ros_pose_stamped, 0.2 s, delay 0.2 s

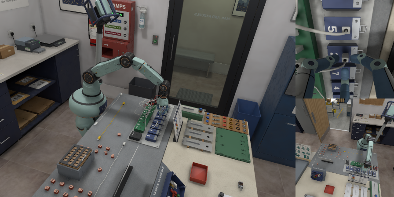R 624 -6 960, 1 0 -100, 87 -50 1, 27, tips 0 -21 147, 18 11 147, -18 11 147. Base. Camera 877 -1500 2023, -21 82 -53, 95 29 8
pose: {position: {x: 0.6239, y: -0.0061, z: 0.9596}, orientation: {x: 0.865, y: 0.502, z: 0.005, w: 0.003}}
gripper: {position: 0.0265}
thumb: {thumb_x: 0.0000, thumb_y: -0.0212, thumb_z: 0.1468}
index: {index_x: 0.0182, index_y: 0.0108, index_z: 0.1465}
middle: {middle_x: -0.0184, middle_y: 0.0110, middle_z: 0.1466}
base: {forward: 0.0000, left: 0.0000, turn_left: 0.000}

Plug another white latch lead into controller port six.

pose: {position: {x: 0.6238, y: -0.0066, z: 1.0197}, orientation: {x: 0.876, y: 0.483, z: 0.005, w: 0.004}}
gripper: {position: 0.0269}
thumb: {thumb_x: 0.0000, thumb_y: -0.0215, thumb_z: 0.1471}
index: {index_x: 0.0182, index_y: 0.0111, index_z: 0.1470}
middle: {middle_x: -0.0181, middle_y: 0.0110, middle_z: 0.1465}
base: {forward: 0.0001, left: 0.0000, turn_left: 0.000}
